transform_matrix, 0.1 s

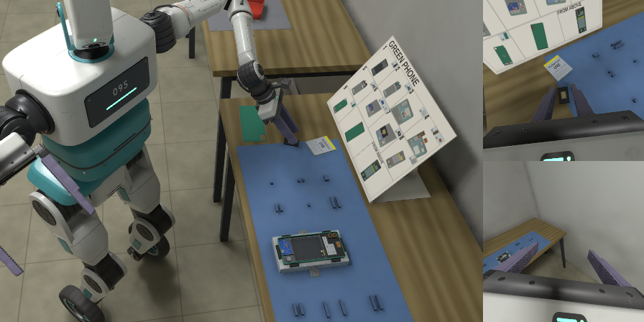R 387 -386 425, 87 -4 -48, -15 -97 -19, 128. L 436 421 42, 56 25 -79, 42 -91 0, 40. Base. Camera 814 -580 1102, -32 57 -75, 82 57 9
right matrix: 0.464 -0.147 0.874 0.387 -0.237 -0.971 -0.037 -0.386 0.854 -0.190 -0.485 0.425; gripper: 0.128
left matrix: 0.716 0.416 0.561 0.436 0.329 -0.909 0.255 0.421 0.616 0.002 -0.788 0.042; gripper: 0.040
base: 0.000 0.000 0.000

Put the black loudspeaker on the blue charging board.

right matrix: 0.464 -0.147 0.874 0.387 -0.237 -0.971 -0.038 -0.386 0.854 -0.190 -0.485 0.424
left matrix: 0.713 0.424 0.559 0.436 0.335 -0.906 0.259 0.423 0.616 0.002 -0.788 0.036
